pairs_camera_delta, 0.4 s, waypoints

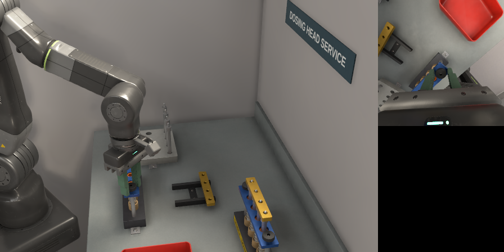R -142 145 1099, 2 86 52, -56 44 -70, 32. Camera 809, -2 -86 -51

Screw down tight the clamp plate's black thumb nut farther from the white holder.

position x=+0 y=+0 z=-1 rotation rx=-0.2 ry=-8.2 rz=-4.8 grip=-32
